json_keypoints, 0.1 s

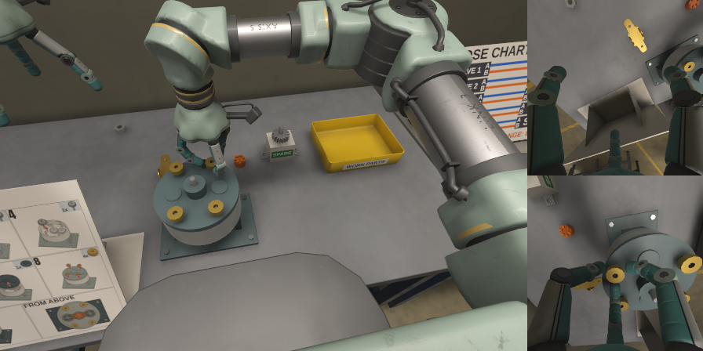R 461 28 170, 0 0 -100, -77 63 0, 34, tips 0 -25 146, 21 13 146, -22 12 147. L 554 287 308, 0 0 -100, 0 -100 0, 142, tips 0 82 147, 71 -41 147, -71 -41 147. Camera 101 -12 568, 60 -11 -79, -18 -98 0
{"right": {"points": [461.1, 27.6, 290.0, 482.0, 10.5, 170.0, 440.4, 44.5, 169.9], "thumb": [0.0, -24.8, 146.3], "index": [21.5, 12.8, 146.5], "middle": [-21.6, 12.4, 146.6]}, "left": {"points": [554.3, 287.4, 428.1, 554.1, 206.2, 308.3, 554.1, 368.3, 308.0], "thumb": [0.0, 82.0, 146.6], "index": [71.1, -41.0, 146.5], "middle": [-71.1, -41.1, 146.5]}}

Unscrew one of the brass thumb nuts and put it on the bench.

{"right": {"points": [461.4, 27.9, 289.7, 468.4, 1.6, 169.7, 454.1, 53.8, 169.6], "thumb": [0.0, -24.1, 146.4], "index": [20.9, 12.8, 146.8], "middle": [-21.1, 12.5, 146.7]}, "left": {"points": [554.0, 287.2, 428.2, 553.9, 206.1, 308.3, 554.0, 368.2, 308.2]}}
